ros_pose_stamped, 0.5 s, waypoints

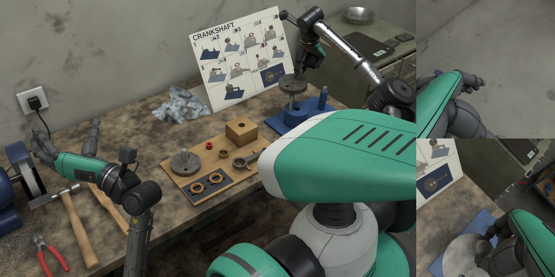R 561 -503 194, 6 32 -95, 12 -94 -31, 11, tips 15 30 124, 15 66 125, 7 45 63, -10 43 56, -20 38 54. L 508 302 422, 94 -31 16, -29 -95 -11, 96, tips 15 12 123, 21 -106 124, 4 -106 125, -13 -107 122, -28 -104 102. Base. Camera -171 461 938, 60 -46 -66, -63 -77 -3
right_pose: {position: {x: 0.5606, y: -0.5027, z: 0.1936}, orientation: {x: -0.985, y: -0.055, z: -0.041, w: 0.161}}
right_gripper: {position: 0.0110}
right_thumb: {thumb_x: 0.0148, thumb_y: 0.0296, thumb_z: 0.1241}
right_index: {index_x: 0.0151, index_y: 0.0662, index_z: 0.1250}
right_middle: {middle_x: 0.0067, middle_y: 0.0450, middle_z: 0.0629}
right_ring: {ring_x: -0.0097, ring_y: 0.0430, ring_z: 0.0560}
right_little: {little_x: -0.0202, little_y: 0.0382, little_z: 0.0535}
left_pose: {position: {x: 0.5082, y: 0.3021, z: 0.4222}, orientation: {x: 0.632, y: -0.137, z: 0.759, w: 0.078}}
left_gripper: {position: 0.0960}
left_thumb: {thumb_x: 0.0150, thumb_y: 0.0120, thumb_z: 0.1231}
left_index: {index_x: 0.0211, index_y: -0.1057, index_z: 0.1242}
left_middle: {middle_x: 0.0040, middle_y: -0.1062, middle_z: 0.1253}
left_ring: {ring_x: -0.0126, ring_y: -0.1069, ring_z: 0.1215}
left_little: {little_x: -0.0281, little_y: -0.1044, little_z: 0.1022}
base: {forward: 0.0000, left: 0.0000, turn_left: 0.000}

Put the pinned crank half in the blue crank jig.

right_pose: {position: {x: 0.5321, y: -0.5044, z: 0.1961}, orientation: {x: -0.985, y: 0.047, z: -0.054, w: 0.159}}
right_gripper: {position: 0.0000}
right_thumb: {thumb_x: 0.0181, thumb_y: 0.0589, thumb_z: 0.1121}
right_index: {index_x: 0.0204, index_y: 0.0368, index_z: 0.1128}
right_middle: {middle_x: 0.0067, middle_y: 0.0443, middle_z: 0.0626}
right_ring: {ring_x: -0.0099, ring_y: 0.0431, ring_z: 0.0556}
right_little: {little_x: -0.0195, little_y: 0.0382, little_z: 0.0539}
left_pose: {position: {x: 0.5065, y: 0.3037, z: 0.4225}, orientation: {x: 0.631, y: -0.136, z: 0.760, w: 0.078}}
base: {forward: 0.0000, left: 0.0001, turn_left: 0.000}
